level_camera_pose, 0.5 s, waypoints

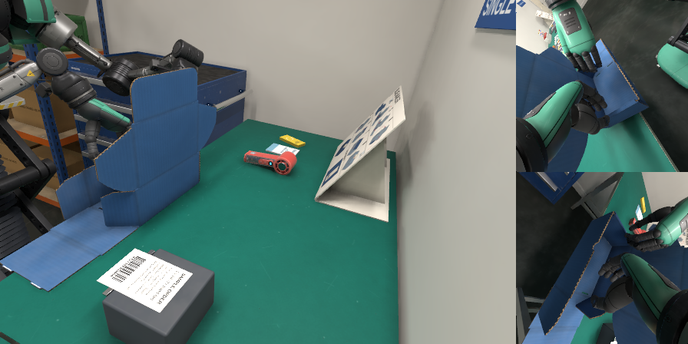R -297 332 598, 18 87 -46, 60 27 75, 46, tips 15 17 124, 21 76 125, 4 80 125, -12 77 121, -27 79 109. L -195 324 745, 14 99 3, 36 -8 93, 16, tips 14 -34 124, 21 -63 125, 4 -66 125, -13 -66 122, -28 -68 109. Base. Camera 1244, 4 48 88, 100 -9 0
R426583400518587454560527575046t500500500i500500500m500500500r500500500l500500500 L451581436514599503536492593016t500500500i500500500m500500500r500500500l500500500 B500500500

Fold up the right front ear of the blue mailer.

R421580393514596476593495536044i500501500m500497500r500501500 L449582432511599508535488593022t500504501i500498501
